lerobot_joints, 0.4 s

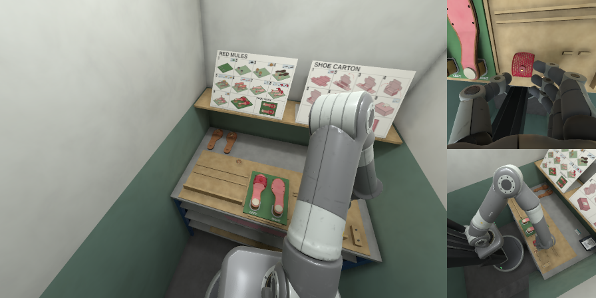R joints 1 43 -43 123 44 53 2, 415 -227 917, 4 17 -98, -22 -96 -18, 40, tips 0 -32 176, 30 31 178, 0 31 178, -30 31 178. Torso joints 844. Base. Camera 18 168 1713, 67 10 -73, 15 -99 0
{"j1.pos": 0.9, "j2.pos": 42.5, "j3.pos": -43.3, "j4.pos": 123.0, "j5.pos": 43.9, "j6.pos": 52.6, "j7.pos": 2.3, "grip.pos": 26, "thumb_x.pos": 0.0, "thumb_y.pos": -32.4, "thumb_z.pos": 175.5, "index_x.pos": 30.3, "index_y.pos": 30.7, "index_z.pos": 178.2, "middle_x.pos": 0.0, "middle_y.pos": 30.5, "middle_z.pos": 178.1, "ring_x.pos": -30.3, "ring_y.pos": 30.6, "ring_z.pos": 178.0, "t1.pos": 843.5, "forward.pos": 0.0, "left.pos": 0.0, "turn_left.pos": 0.0}

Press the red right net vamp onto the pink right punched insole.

{"j1.pos": 1.4, "j2.pos": 43.6, "j3.pos": -43.0, "j4.pos": 122.7, "j5.pos": 45.1, "j6.pos": 52.5, "j7.pos": 1.5, "grip.pos": 26, "thumb_x.pos": 0.0, "thumb_y.pos": -32.9, "thumb_z.pos": 175.6, "index_x.pos": 30.3, "index_y.pos": 31.1, "index_z.pos": 178.2, "middle_x.pos": 0.0, "middle_y.pos": 30.0, "middle_z.pos": 177.7, "ring_x.pos": -30.3, "ring_y.pos": 31.4, "ring_z.pos": 178.2, "t1.pos": 842.5, "forward.pos": 0.0, "left.pos": 0.0, "turn_left.pos": 0.0}
